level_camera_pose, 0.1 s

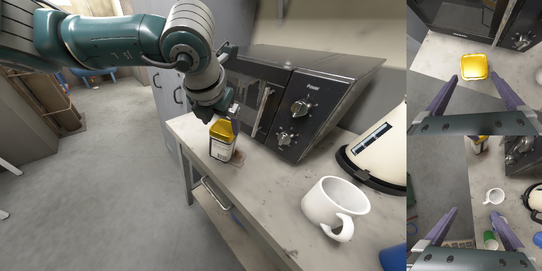R 208 74 57, -11 99 11, 90 5 43, 80. L 45 214 296, 27 86 43, 84 0 -54, 80. Camera 1218, 0 64 76, 100 0 0
R552519264489599511590505543080 L511553324527586543584500446080

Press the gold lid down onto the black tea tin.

L513552327528586543584500446040
